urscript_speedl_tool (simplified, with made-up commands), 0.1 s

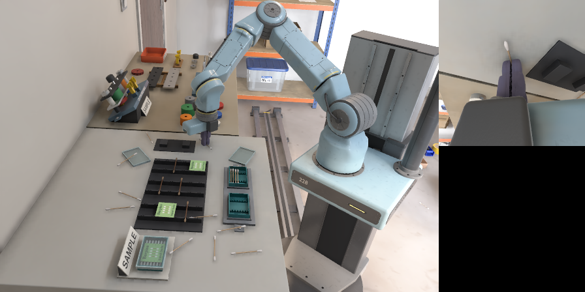R -14 627 994, -1 100 1, -81 0 -59, 1. Camera 639, 3 54 84, 100 -5 0

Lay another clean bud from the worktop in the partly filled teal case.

speedl(in_tool([0.000, 0.001, -0.025, 0.00, 0.00, 0.05]), a=5)
rq_move(255)
